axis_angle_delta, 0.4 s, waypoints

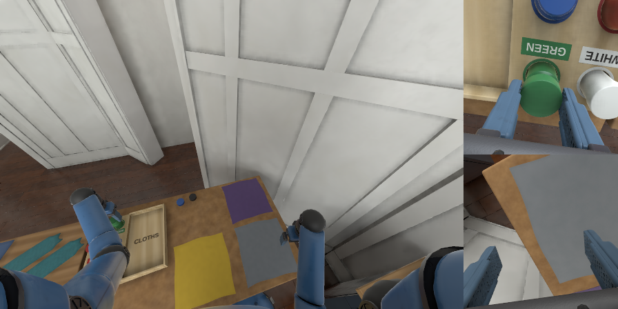R 337 -285 119, 0 0 -100, 0 100 0, 94. L 475 582 90, 0 -1 -100, -24 97 -1, 44. Base. Camera 132 -3 875, 71 -3 -71, -4 -100 0

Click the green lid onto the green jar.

left position: 0.0 0.0 -1.0; gripper: 3.4
base: 0.0 0.0 0.0
